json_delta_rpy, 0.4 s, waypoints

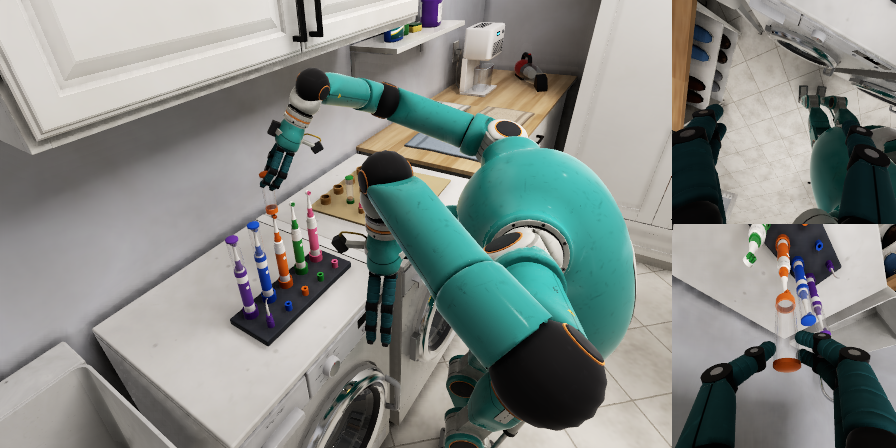R 568 35 344, 48 26 -84, -48 87 0, 21, tips 0 -18 146, 12 20 147, -12 21 146. L 246 312 277, 0 1 -100, 0 -100 -1, 126, tips 0 75 145, 12 -74 147, -12 -74 147. Base. Camera 161 804 772, 26 -79 -55, -96 -26 -7

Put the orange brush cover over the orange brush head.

{"right": {"position": {"x": 0.1, "y": -0.3, "z": -50.0}, "rotation": {"roll": 0.0, "pitch": 0.1, "yaw": 0.0}, "grip": 0.05, "thumb": {"thumb_x": 0.0, "thumb_y": 6.4, "thumb_z": -2.2}, "index": {"index_x": 0.0, "index_y": -5.6, "index_z": -1.5}, "middle": {"middle_x": 0.0, "middle_y": -4.8, "middle_z": -1.1}}, "left": {"position": {"x": 0.0, "y": 0.1, "z": 0.0}}, "base": {"forward": 0.1, "left": 0.1, "turn_left": 0.0}}
